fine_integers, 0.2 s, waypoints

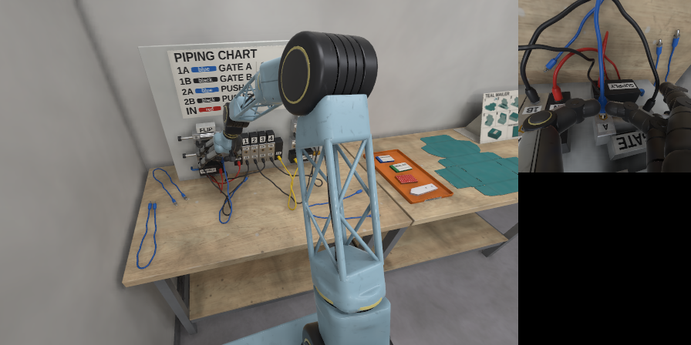R 832 120 158, 36 23 -90, -2 97 24, 5, tips 0 -18 160, 30 95 176, 0 11 160, -30 94 177. Base. Head -16 40. Camera 21 180 750, 74 -21 -64, -28 -96 0
83219,12001,15776,280,27544,3376,536,0,-1811,16015,3034,9487,17590,0,1055,15962,-3034,9440,17665,0,0,0,-2810,6981

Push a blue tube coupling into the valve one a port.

83293,11882,15657,398,27594,3333,0,0,195,14606,3034,9432,17615,0,-1587,14089,-3034,9412,17677,21,0,1,-2815,6983
